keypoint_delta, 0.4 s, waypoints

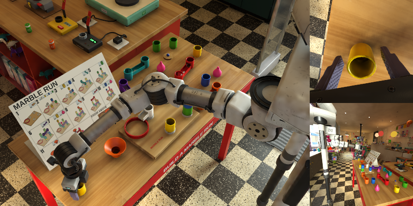R -279 1114 581, 0 100 1, 18 -1 98, 68. Base. Camera 1145, 0 74 67, 100 0 0

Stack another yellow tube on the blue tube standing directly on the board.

R499501501509498536495500460 B500500500
